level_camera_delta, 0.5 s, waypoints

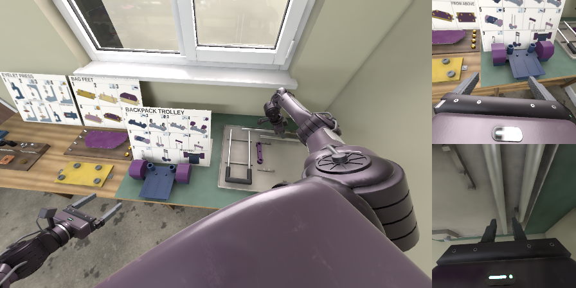R 396 654 544, 57 82 -8, 14 0 99, 33. L -417 568 140, 25 57 79, 95 0 -31, 110. Base. Head -30 54. Camera 710, 0 81 58, 100 0 0

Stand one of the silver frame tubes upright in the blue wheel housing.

R523535493 L500500500 B500500500 E501500
